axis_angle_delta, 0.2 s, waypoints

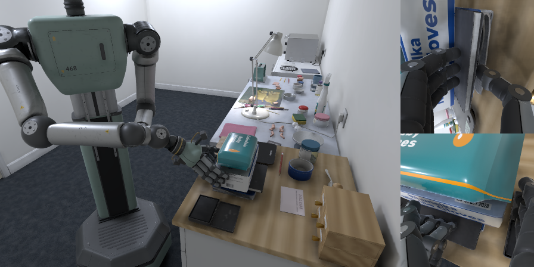R 538 341 110, 25 81 -53, 91 -38 -15, 126, tips 0 -75 145, 23 74 147, 0 74 147, -23 74 147. L 470 348 49, 64 64 -43, -30 -30 -90, 19, tips 0 19 145, 23 -17 147, 0 -17 147, -23 -17 147. Camera 1146 -8 611, -80 37 -48, 42 91 0

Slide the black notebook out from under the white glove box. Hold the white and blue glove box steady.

right position: 0.1 0.5 -0.3; thumb: 0.0 0.0 0.0; index: 0.0 0.0 0.0; middle: 0.0 0.0 0.0; ring: 0.0 0.0 0.0
left position: 0.0 0.0 0.0; gripper: 0.0; thumb: 0.0 -0.5 0.0; index: 0.0 0.4 0.0; middle: 0.0 0.5 0.0; ring: 0.0 0.5 0.0
